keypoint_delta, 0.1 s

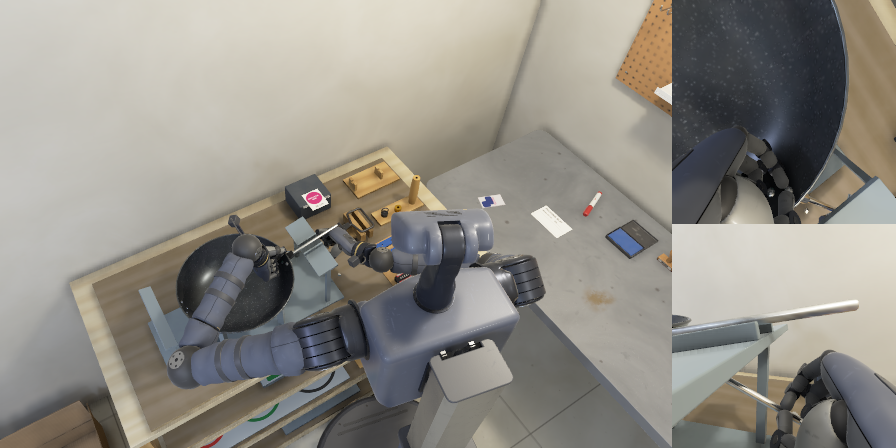R -36 1372 995, -76 65 7, -34 -48 81, 0, tips 18 40 105, 19 55 107, 7 45 63, -11 43 56, -22 42 51. L -127 1301 910, 68 49 54, 51 -85 13, 0, tips 19 -35 106, 19 -54 108, 7 -45 63, -10 -42 56, -22 -41 51. Base. Camera 1478, 1 78 62, 100 -2 0

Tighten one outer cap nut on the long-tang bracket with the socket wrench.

R490492520525516454519524455t504525482i508470468r501499500l500500500 L500501501503501496498498506t500493497i501506497r500500500l501501501 B500500500
